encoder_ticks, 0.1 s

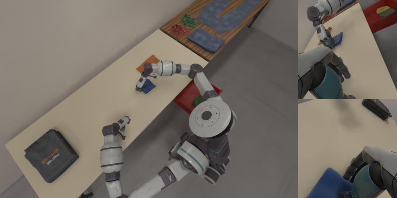R joints 110 38 -74 88 98 -72 -41, 791 -91 826, 0 -10 -99, 7 99 -10, 28, tips 21 33 153, 30 81 155, 6 81 155. L joints 136 78 -96 118 116 -63 -39, 600 308 935, 0 0 -100, -30 96 0, 44, tips 21 -26 153, 30 -90 154, 6 -90 154. Torso joints 306. Base. Camera 249 443 2178, 27 -33 -90, -74 -68 2
3297,2486,1210,3047,3160,1230,1579,28,21,33,153,30,81,155,6,81,155,3592,2941,954,3385,3368,1332,1610,44,21,-26,153,30,-90,154,6,-90,154,306,0,0,2048

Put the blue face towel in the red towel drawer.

3288,2492,1217,3045,3170,1237,1567,21,21,37,153,30,77,155,6,77,155,3592,2940,954,3384,3368,1332,1610,44,22,-25,153,30,-90,154,6,-90,154,306,0,0,2048
